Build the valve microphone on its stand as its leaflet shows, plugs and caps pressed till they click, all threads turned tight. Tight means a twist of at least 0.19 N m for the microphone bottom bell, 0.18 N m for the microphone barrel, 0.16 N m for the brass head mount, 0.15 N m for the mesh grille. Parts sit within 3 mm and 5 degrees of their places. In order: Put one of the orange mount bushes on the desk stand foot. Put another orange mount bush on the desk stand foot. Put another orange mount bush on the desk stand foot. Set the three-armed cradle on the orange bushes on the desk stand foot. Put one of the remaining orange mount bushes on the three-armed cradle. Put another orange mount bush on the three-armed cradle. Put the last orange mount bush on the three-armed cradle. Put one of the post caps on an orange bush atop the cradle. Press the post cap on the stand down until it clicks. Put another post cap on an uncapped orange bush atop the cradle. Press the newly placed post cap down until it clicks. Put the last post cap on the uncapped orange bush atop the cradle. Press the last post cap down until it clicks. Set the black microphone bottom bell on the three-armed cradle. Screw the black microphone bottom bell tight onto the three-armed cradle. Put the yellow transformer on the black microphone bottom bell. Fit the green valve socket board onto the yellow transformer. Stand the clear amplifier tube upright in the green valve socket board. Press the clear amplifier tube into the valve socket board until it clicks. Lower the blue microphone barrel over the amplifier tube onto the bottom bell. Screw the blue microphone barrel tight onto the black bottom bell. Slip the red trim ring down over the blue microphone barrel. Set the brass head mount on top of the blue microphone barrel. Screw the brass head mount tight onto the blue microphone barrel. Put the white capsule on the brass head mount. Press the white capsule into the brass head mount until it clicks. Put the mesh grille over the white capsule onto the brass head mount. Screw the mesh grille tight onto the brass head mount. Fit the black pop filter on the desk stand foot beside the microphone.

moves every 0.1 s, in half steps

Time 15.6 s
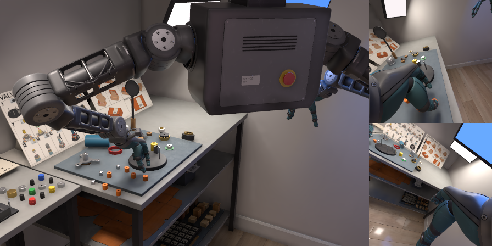C521 R623642632500600500427500568096t515488623i521606624m504606625r487607622e673588533 L468667573533594493478500402020t515478624i515429625m506457575r490460566e414577483

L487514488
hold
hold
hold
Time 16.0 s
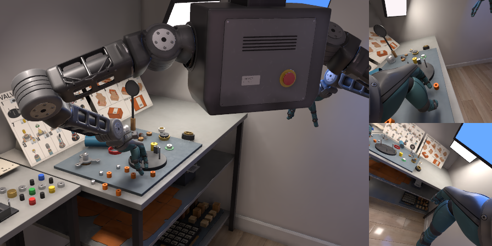C521 R623641632500600500427500568096t515488623i521606624m504606625r487607622e673588533 L467668573533594493478500402020t515478624i515429625m506457575r490460566e412575484

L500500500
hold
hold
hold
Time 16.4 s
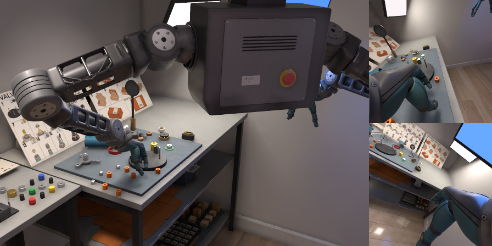C521 R623641632500600500427500568096t515488623i521606624m504606625r487607622e673588533 L467668572533594493478500402020t515478624i515429625m506457575r490460566e412575484

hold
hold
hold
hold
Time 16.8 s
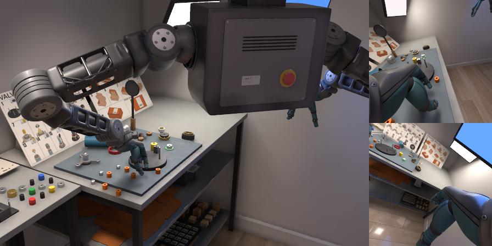C521 R623641632500600500427500568096t515488623i521606624m504606625r487607622e673588533 L467668572533594493478500402020t515478624i515429625m506457575r490460566e412575484

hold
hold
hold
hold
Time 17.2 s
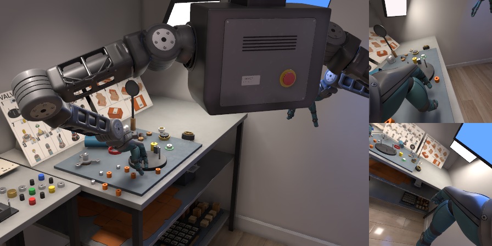C521 R623641632500600500427500568096t515488623i521606624m504606625r487607622e673588533 L467668572533594493478500402020t515478624i515429625m506457575r490460566e412575484

L498498506e505510496
L494494515500502503500e514524488
L487490525e525538479
L479486529500500503500e537550470
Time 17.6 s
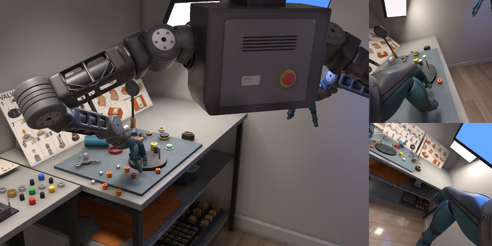C521 R623641632500600500427500568096t515488623i521606624m504606625r487607622e673588533 L465667576532594492477500403020t515478624i515429625m506457575r490460566e415579482

L471482523e548558463
L465480514500500500500e554558460
L462480505e557552462
L464482496500502497500e553544467
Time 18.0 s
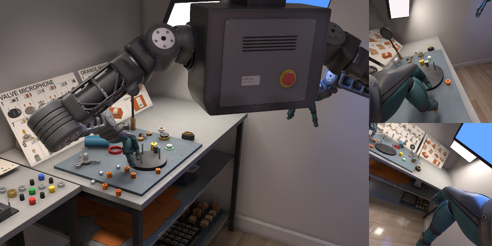C521 R623641632500600500427500568096t515488623i521606624m504606625r487607622e673588533 L458663578532594493477500403020t515478624i515429625m506457575r490460566e425590474

L470484491e543532474
L480490490e529520484
L491496496500500500500
hold
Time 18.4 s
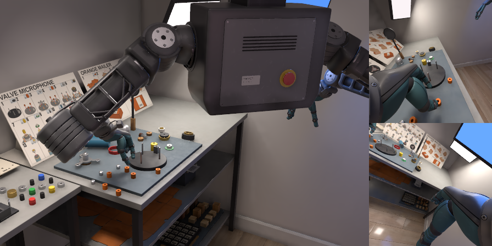C521 R623641632500600500427500568096t515488623i521606624m504606625r487607622e673588533 L455661577533594492477500403020t515478624i515429625m506457575r490460566e432595471

hold
hold
L500516500
L502530501
L502538501
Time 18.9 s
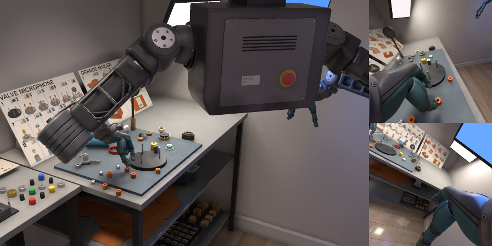C521 R623642632500600500427500568096t515488623i521606624m504606625r487607622e673588533 L455664577533594492477500403020t515478624i515429625m506457575r490460566e432596471

L500532500
L498520499
hold
L501502498
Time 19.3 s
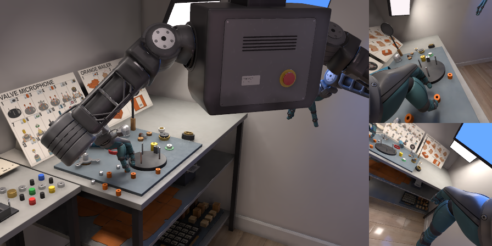C521 R623641632500600500427500568096t515488623i521606624m504606625r487607622e673588533 L455668577533594492477500403020t515478624i515429625m506457575r490460566e433597472

hold
hold
hold
L504516498
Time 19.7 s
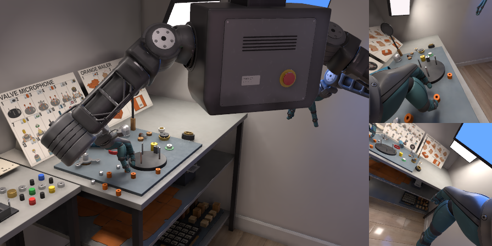C521 R623641632500600500427500568096t515488623i521606624m504606625r487607622e673588533 L455669577533594492477500403020t515478624i515429625m506457575r490460566e433597472

L509532494
L512538494
L511530495
L506518499
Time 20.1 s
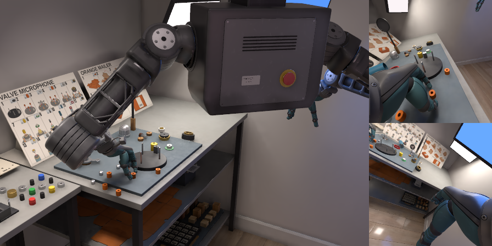C521 R623641632500600500427500568096t515488623i521606624m504606625r487607622e673588533 L457675576533594492477500403020t515478624i515429625m506457575r490460566e435600472

L503506500
hold
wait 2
Lt501496500i500505500
hold
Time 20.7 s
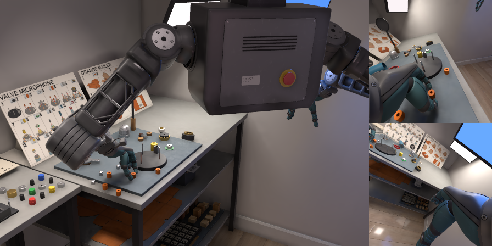C521 R623641632500600500427500568096t515488623i521606624m504606625r487607622e673588533 L457676576533594492477500403019t515477624i515430626m506457575r490460566e435600472

Lt500496500i500505500
Lt500497500i500505500
Lt500497500i500505500
Lt500497501i500506500
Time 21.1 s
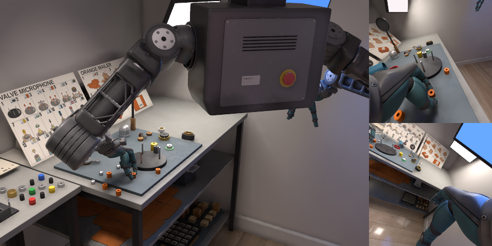C521 R623641632500600500427500568096t515488623i521606624m504606625r487607622e673588533 L457676576533594492477500403011t515472624i515436626m506457575r490460566e435600472

Lt500497500i501506500
Lt500496500i501506500
hold
Lt500495499i500505498m500500499
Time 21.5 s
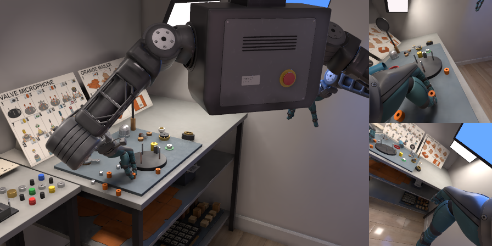C521 R623641632500600500427500568096t515488623i521606624m504606625r487607622e673588533 L457676576533594492477500403007t515470625i516441626m506457575r490460566e435600472

Lt501491497i501509496m500500497r500500498
Lt501487496i502511495r500500497
L500496500500498500500m500500497r500500497
L500476500500496500500i502511497m500500497r500500497
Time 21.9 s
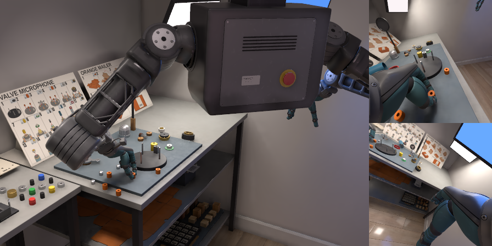C521 R623641632500600500427500568096t515488623i521606624m504606625r487607622e673588533 L457675576533594492477500403005t515469624i516442625m506457572r490460563e435600472

L500450503500492500500m500500497r500500497
L501424516500484500500m500500497
L503414534500476500500t502489497m500500497r500499497
L507426562500470500500e514526515
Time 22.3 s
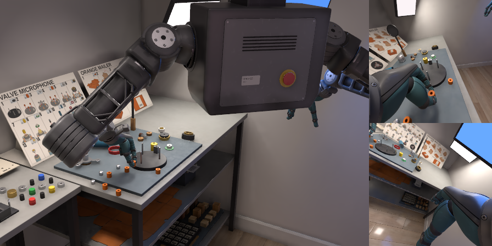C521 R623642632500600500427500568096t515488623i521606624m504606625r487607622e673588533 L457662579534594496488500401005t515469624i517442626m506456568r490459560e435597470

L508448585500468500500i501511496m500500497r500499497e520554544
L512474600500468500500e525572567
L511490604500470500500m500500497r500499498e531574581
L513500605500470500500
